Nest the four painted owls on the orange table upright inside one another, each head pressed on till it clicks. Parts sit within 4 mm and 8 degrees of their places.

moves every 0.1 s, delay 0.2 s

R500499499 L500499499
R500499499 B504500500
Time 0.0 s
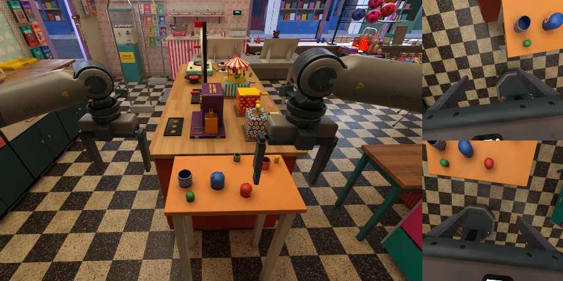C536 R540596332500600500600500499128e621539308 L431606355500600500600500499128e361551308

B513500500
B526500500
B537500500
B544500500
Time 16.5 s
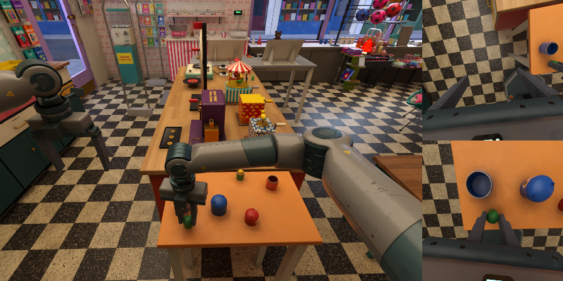C536 R477651341500600500599500484032e560574333 L402605355500600500600500499128e347552291

R543464545
R548473551
R551481554
R552487556
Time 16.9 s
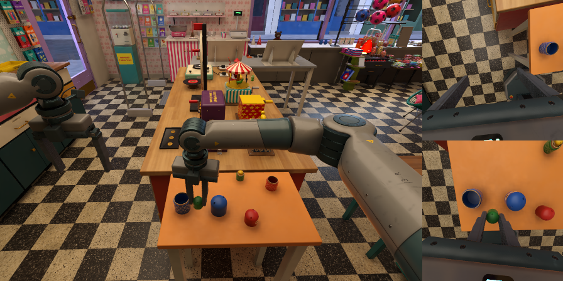C536 R487638352500600500599500484032e568565333 L402606355500600500600500499128e347552291

R553493556
R553497556
R553500557
R553502557
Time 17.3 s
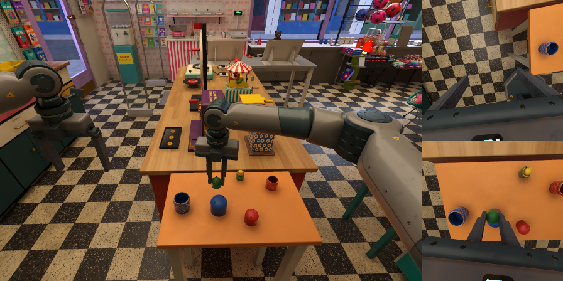C536 R502634369500600499599500484032e578562331 L401606355500600500600500499128e347552291

R550504554
R547505550
R538506540
R528506529
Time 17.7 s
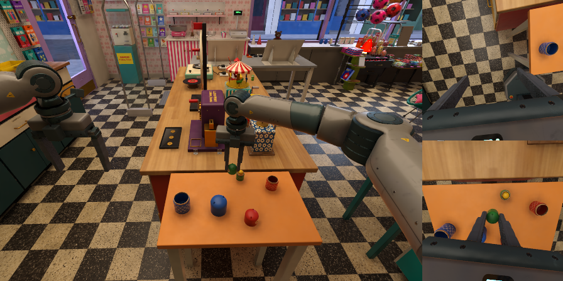C536 R518635386500600499599500484032e582562330 L401606355500600500600500499128e347552291

R517507517
R509507508
hold
hold
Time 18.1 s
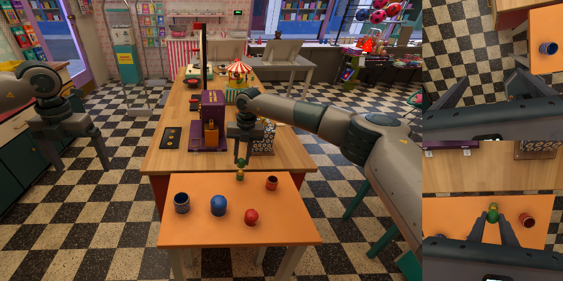C536 R527637395500600500599500484032e582564330 L401606355500600500600500499128e347552291

hold
hold
R500503498
R500507498
R500513498
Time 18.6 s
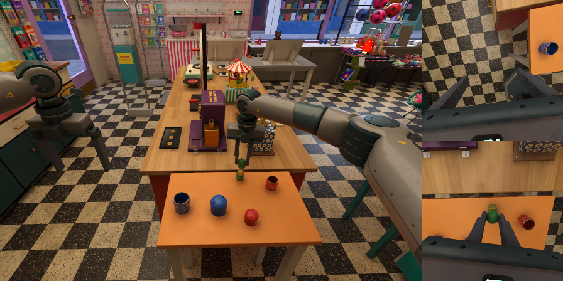C536 R527639396500600500599500484032e582564330 L401606355500600500600500499128e347552291

R501518499
R501520499
R501519499
R501514499
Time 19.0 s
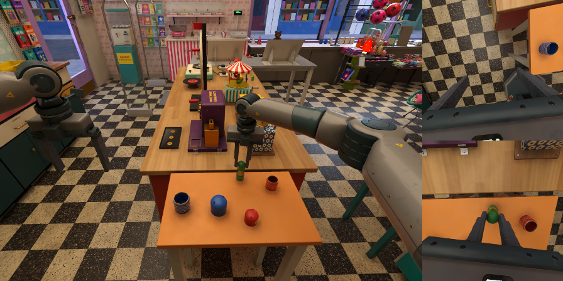C536 R527643396500600500599500484032e581566330 L401606355500600500600500499128e347552291

R501511499
R501509499
R501509499
R501509499
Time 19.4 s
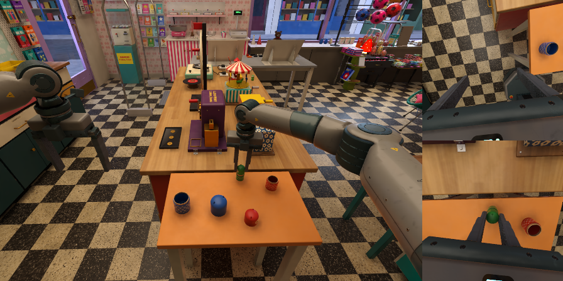C536 R527648396500600500599500484032e581569330 L401606355500600500600500499128e347552291

R501510499
R501510499
hold
hold
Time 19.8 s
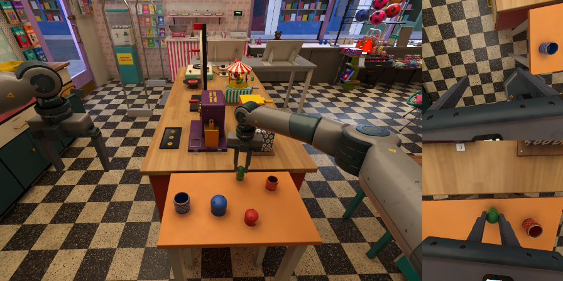C536 R527649397500600500599500484032e581570331 L401606355500600500600500499128e347553292

hold
R501499498
R503493497
R510482494
R519470491
R531461486
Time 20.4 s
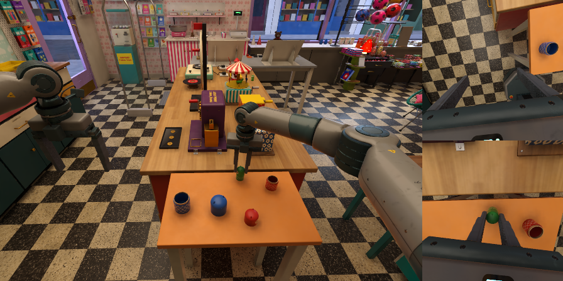C536 R527650396500600501599500484032e581571330 L401606355500600500600500499128e347552291

R541460482
R550462480
R553467479
R552474479e546483479
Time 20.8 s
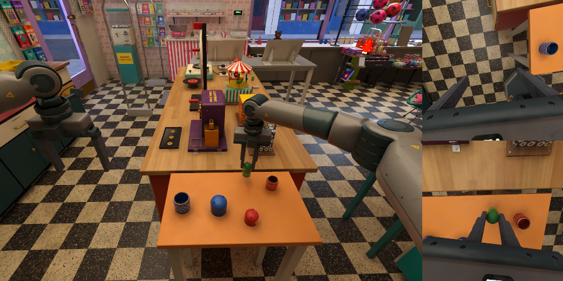C536 R535640393500600501599500484032e590565327 L401606355500600500600500499128e347552291

R548481480
R539490483
R529497487
R518503492
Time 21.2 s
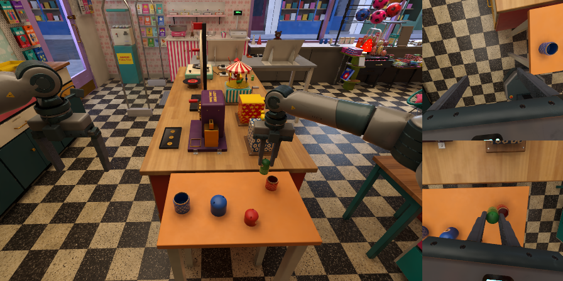C536 R550631387500600501599500484032e605560321 L401606355500600500600500499128e347552291

R509505496
R504505498
hold
hold
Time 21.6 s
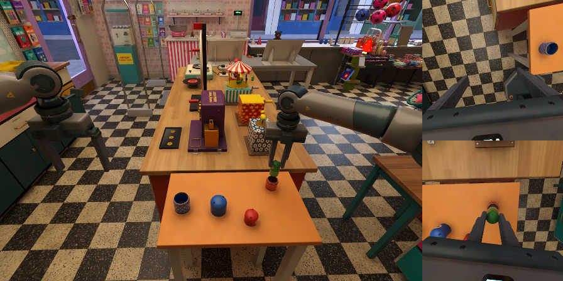C536 R557631384500600500599500484032e611559317 L401606355500600500600500499128e347552291

hold
hold
R500504499
R500508499
R500512499
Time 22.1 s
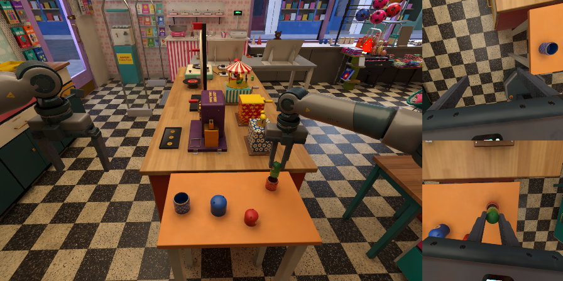C536 R558632384500600500599500484032e611560317 L401606355500600500600500499128e347552291

R500514500
R500513500
R500514499
R500516499
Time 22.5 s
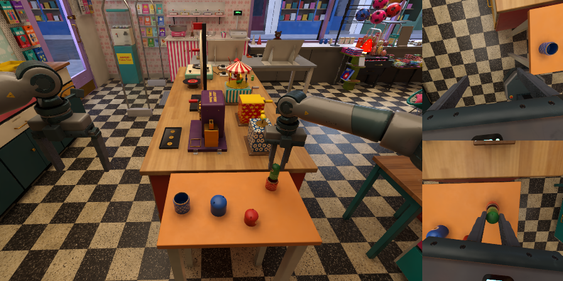C536 R557635384500600500599500484032e611561317 L401606355500600500600500499128e347552291

R500520499
R501523499
R501525499
R501521499
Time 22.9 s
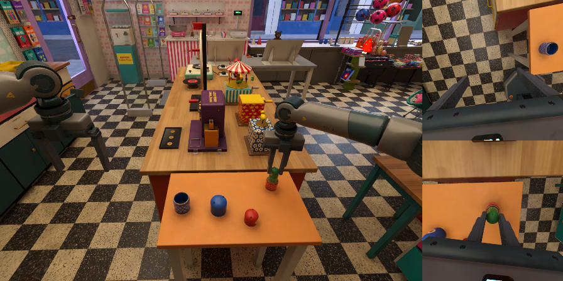C536 R557640384500600500599500484032e611564317 L401606355500600500600500499128e347552291

R500515499
R500508499
hold
hold
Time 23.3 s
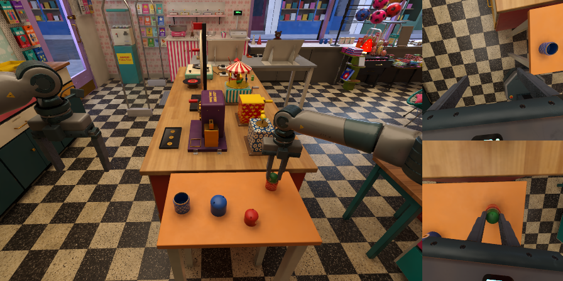C536 R557648384500600500599500484032e610568317 L401606355500600500600500499128e347552291

hold
hold
hold
R501500499500500500535
hold
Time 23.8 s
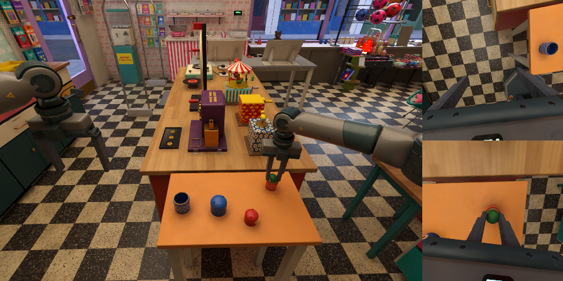C536 R557648384500600500599500484032e610568317 L401606355500600500600500499128e347552291

R501499499
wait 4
R500493499
R499486498
R496474493
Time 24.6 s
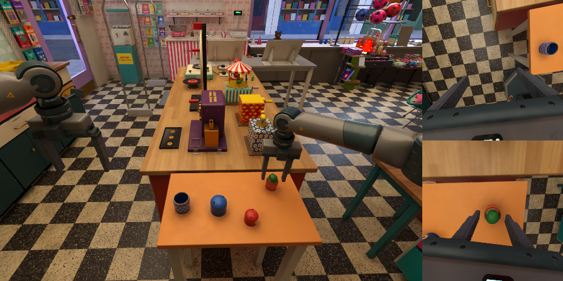C536 R557649384500600500599500484067e610568317 L401606355500600500600500499128e347552291

R491465485
R481465472
R473471459
R466483449
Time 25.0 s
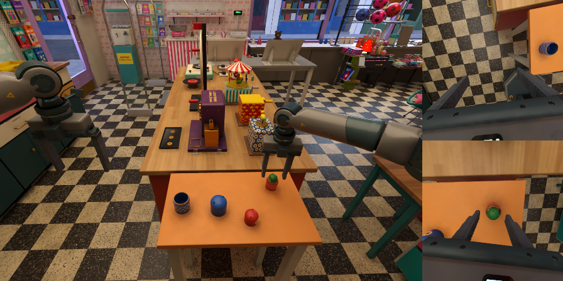C536 R556643382500600500599500484067e611566317 L401606355500600500600500499128e347552291

R463494445
R461503443
R461509443e495505503
R463512446e492506505
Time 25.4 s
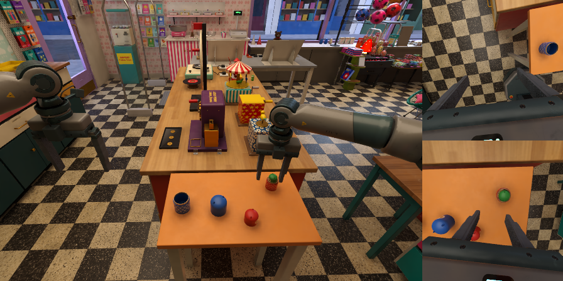C536 R547636369500600501599500484067e613562316 L401606355500600500600500499128e347552291

R467513451
R474512461
R482510471
R489509482
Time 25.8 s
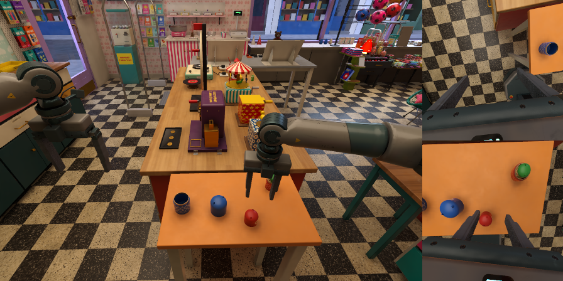C536 R535639353501600501599500484067e611564317 L401606355500600500600500499128e347553291

R495508490
R499506496
hold
hold
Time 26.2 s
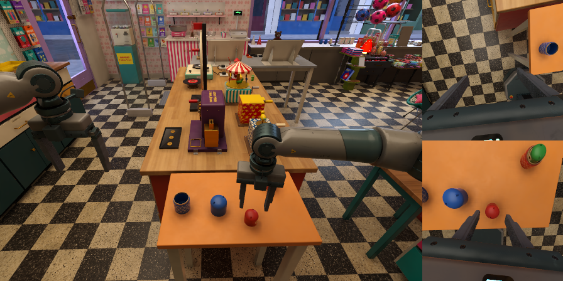C536 R530642346501600501599500484067e610566318 L401606355500600500600500499128e347553291

hold
hold
R500504499
R501511499
R501519499
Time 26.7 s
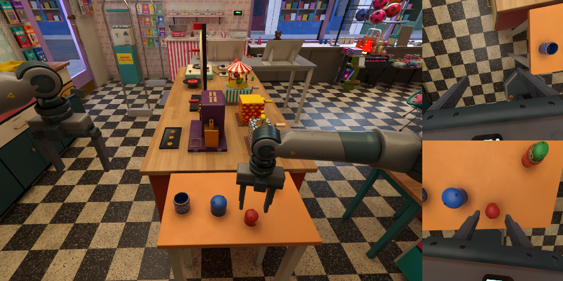C536 R530643346500600500599500484067e610567318 L401606355500600500600500499128e347553291

R501525499
R501528499
R500527499
R500522499
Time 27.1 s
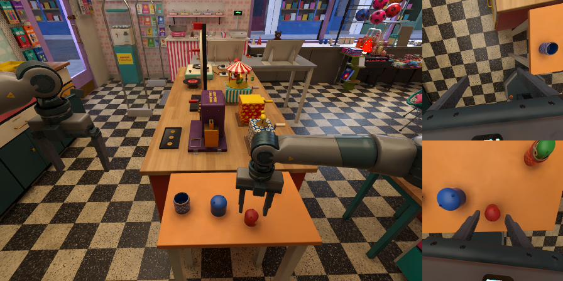C536 R530649346500600500599500484067e609569318 L401606355500600500600500499128e347553291

R501516499
hold
hold
hold
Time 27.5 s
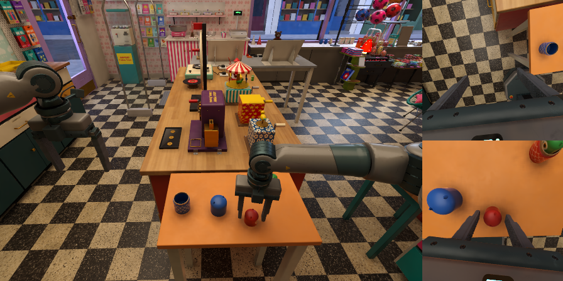C536 R530656346500600500599500484067e609574318 L401606355500600500600500499128e347553291

R500500499
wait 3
R501499499500500500466
hold
hold
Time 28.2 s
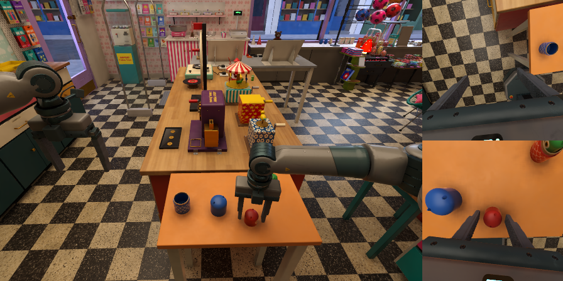C536 R530657346500600500599500484067e609575318 L401606355500600500600500499128e347553291

hold
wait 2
R501493500
R502486501
R507475508
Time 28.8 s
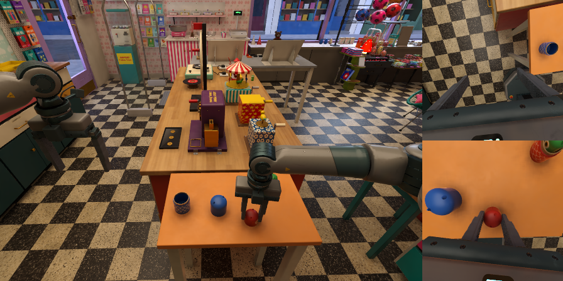C536 R530656346500600500599500484045e609574318 L401606355500600500600500499128e347553291

R514467517
R522461529
R529460538
R533462545
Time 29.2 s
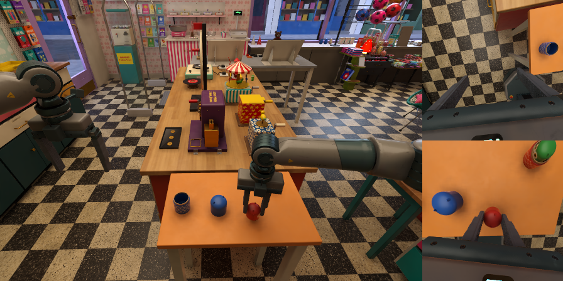C536 R532649349500600500599500484045e610571317 L401606355500600500600500499128e347553291

R536466548
R538471551e503481499
R538476552
R538483551
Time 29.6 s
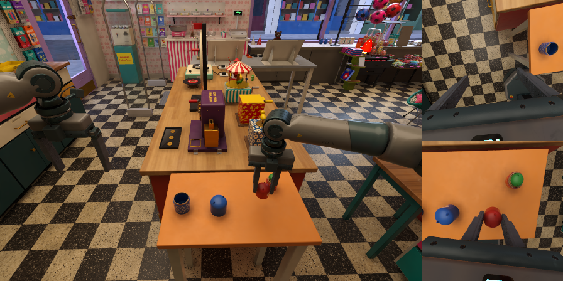C536 R542638363500600500599500484045e613565316 L401606355500600500600500499128e347553291

R534490546
R528497537
R520503526
R512507515
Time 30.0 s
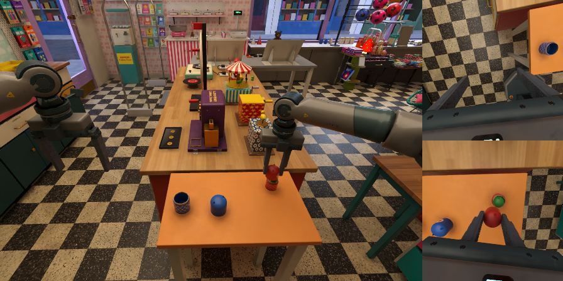C536 R554633378500600499599500484045e612560316 L401606355500600500600500499128e347552291

R506508507
R502506502
hold
hold
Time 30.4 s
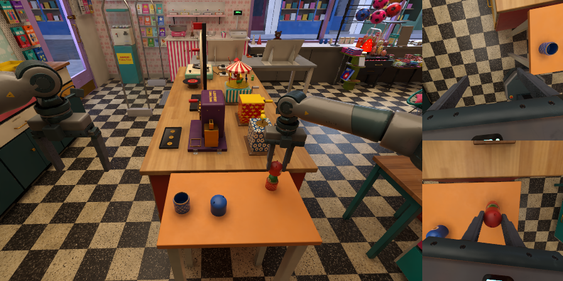C536 R557635384500600500599500484045e611561317 L401606355500600500600500499128e347552291

hold
hold
R500503499
R500507499
R501513499
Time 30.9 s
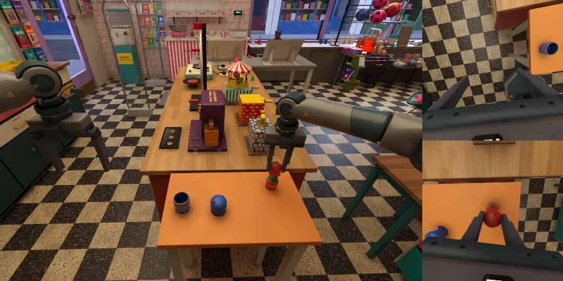C536 R558636384500600500599500484045e611562317 L401606355500600500600500499128e347552291

R501517499
R501519499
R500518499
R500514499
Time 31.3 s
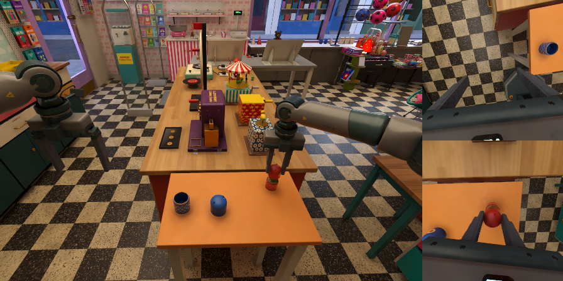C536 R558640384500600500599500484045e611563317 L401606355500600500600500499128e347552291

R500511498
R500509499
R500509499
R501510499
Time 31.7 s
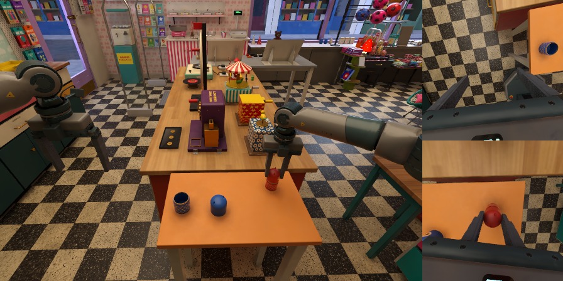C536 R557645384500600500599500484045e610566317 L401606355500600500600500499128e347552291

R501511499
R501511499
hold
hold
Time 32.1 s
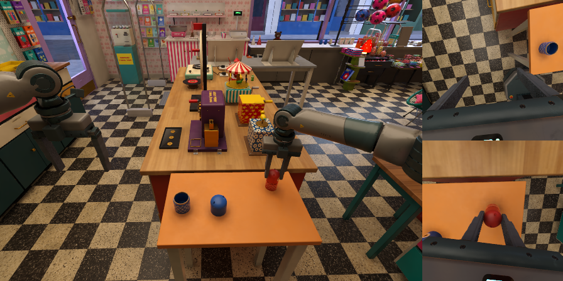C536 R558646384501600500599500484045e610567318 L401606355500600500600500499128e347553292

hold
R500499498
R497491497
R485479494
R471467490
R454461485
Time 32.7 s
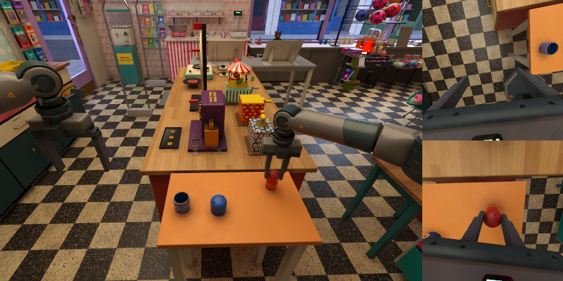C536 R557646384501600500599499484045e610567318 L401606355500600500600500499128e347552292

R443462482
R435467480
R432472479
R430477479e458487518
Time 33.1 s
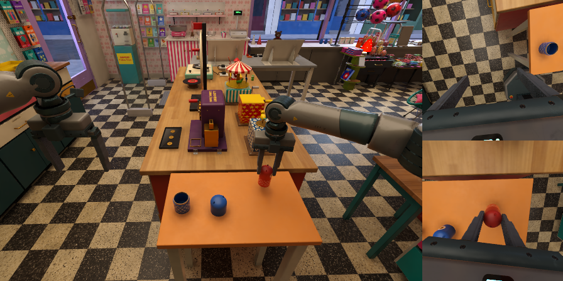C536 R546636381500600501599500484045e606563320 L401605355500600500600500499128e347552291

R429479478e453488519
R428481478e450490518
R427484477e447492517 Le501498501
R427486478e444492515
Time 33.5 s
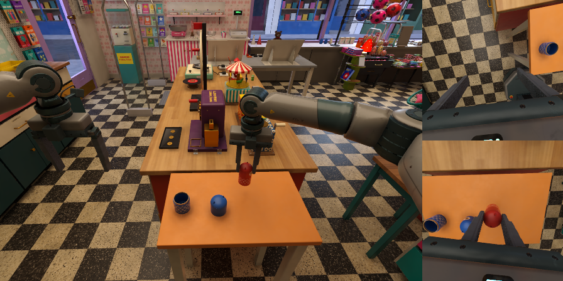C536 R524629375501600500599499483045e594558326 L401606355500600500600500499128e347552291

R427489478
R427491478
R427494478
R430497479
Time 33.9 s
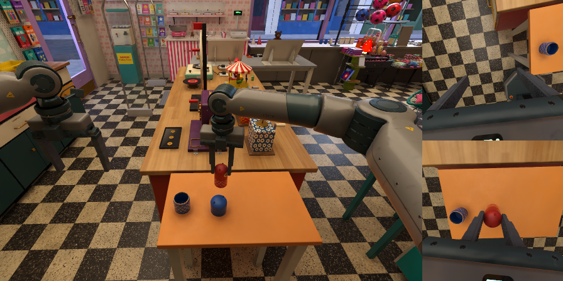C536 R502624369501600500599499484045e578555331 L401606355500600500600500499128e347552291

R435500480
R448503484
R462506488
R479507492
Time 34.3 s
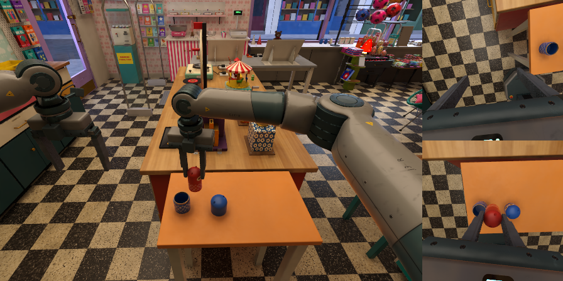C536 R479623363501600500599499484045e559554334 L401605355500600500600500499128e347551291

R490507495
R497505497
R500503498
hold
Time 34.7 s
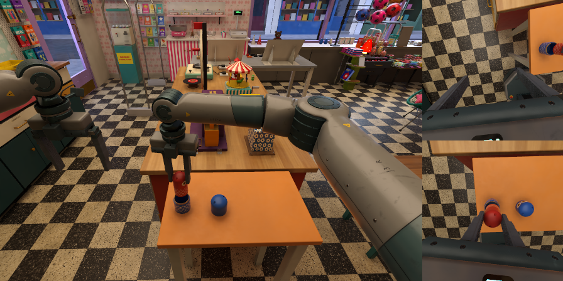C536 R470625361501600500599499484045e551555334 L402605355500600500600500499128e348551291

hold
hold
R501499499
hold
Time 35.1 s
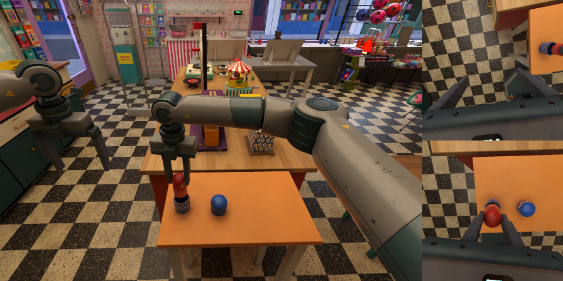C536 R469626360500600500599500484045e550556334 L402605355500600500600500499128e347551291

hold
R501503499
R501508499
R501512499
R501514500
R501513500
R501514499
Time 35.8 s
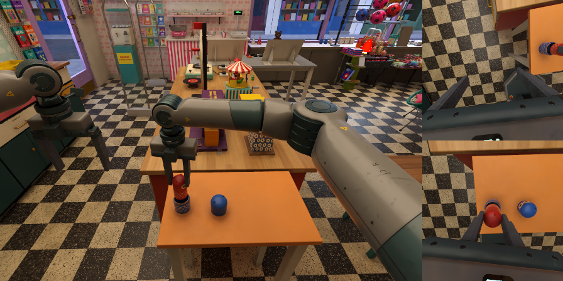C536 R469629360500600500599500484045e550557334 L402605355500600500600500499128e347551291

R501518499
R501524499
R501530499
R501532499
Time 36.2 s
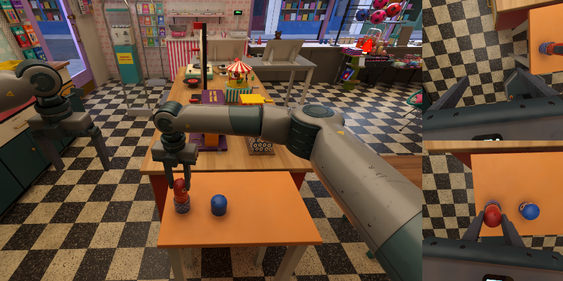C536 R469634360501600500599499484045e550560334 L402605355500600500600500499128e347551291

R501527499
R501518499
hold
R501503499
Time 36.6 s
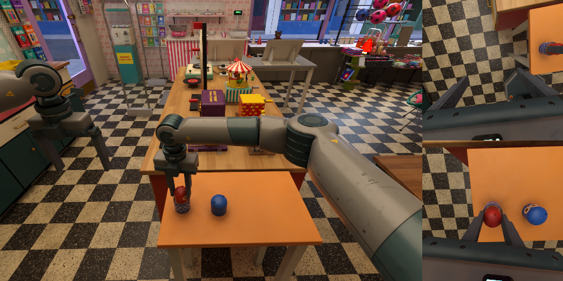C536 R469643360501600500599499484045e550566334 L402605355500600500600500499128e347551291

hold
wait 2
R501500499500500500535
hold
hold
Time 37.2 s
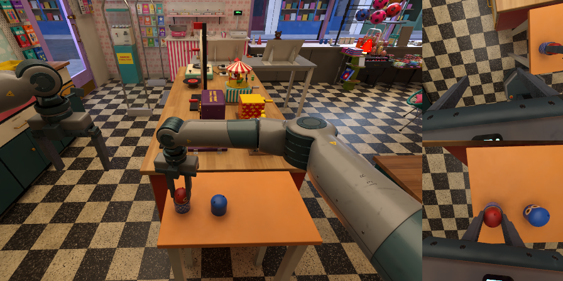C536 R469645361500600500599500484045e550567334 L402605355500600500600500499128e347551291

hold
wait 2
R501492499
R502485499
R505472498
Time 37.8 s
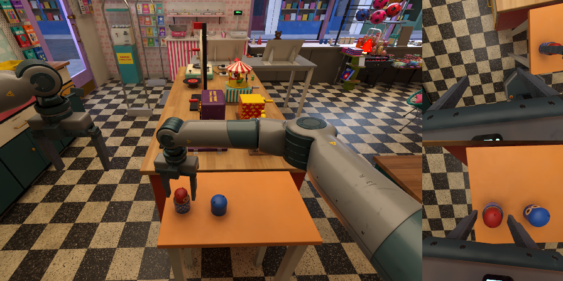C536 R469645361501600500599500484080e549567334 L402605355500600500600500499128e347551291

R512463498
R528462497
R546468495
R561482495
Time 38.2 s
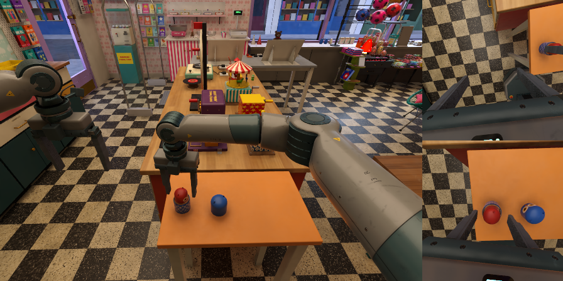C536 R470639360500600500599500484080e551564334 L402605355500600500600500499128e347551291

R567493494
R564505494
R557513494
R543517495
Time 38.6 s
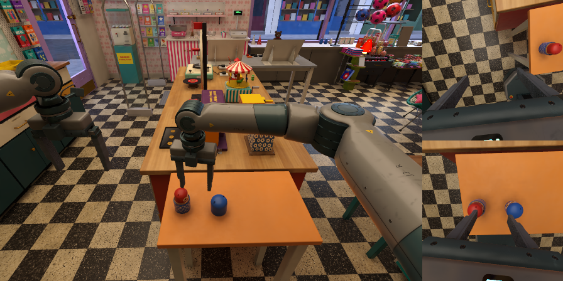C536 R486631359500600501599500484080e567559333 L402605355500600500600500499128e347551291

R530517497
R517514498
R509511499
R504508499
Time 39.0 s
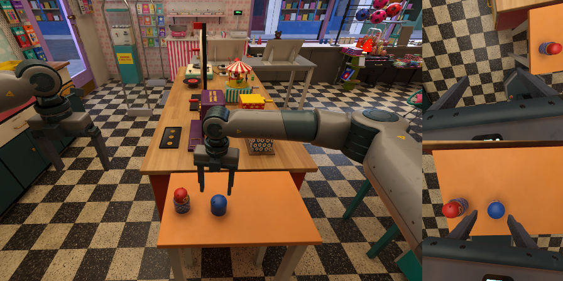C536 R500636358500600501599500484080e581562331 L401605355500600500600500499128e347551291

hold
hold
hold
hold
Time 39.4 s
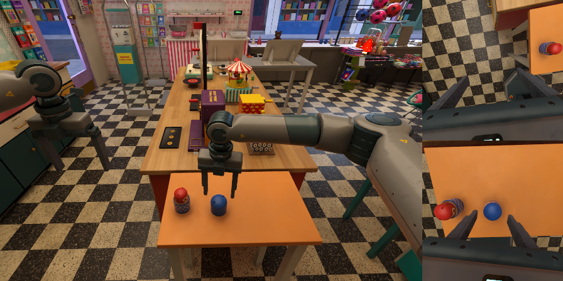C536 R502639358500600500599500484080e582563330 L401605355500600500600500499128e347551291

R501504499
R501509499
R501518499
R501524499
R501530499
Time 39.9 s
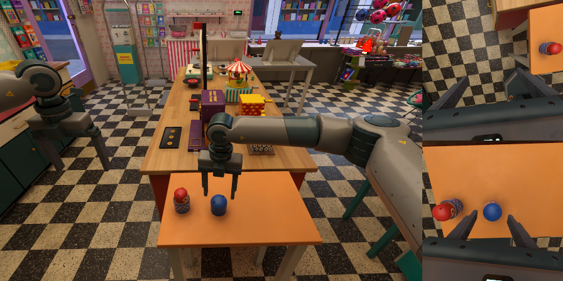C536 R503641358501600500599499484080e582564330 L401605355500600500600500499128e347551291

R501532499
R501529499
R501525499
R501518499
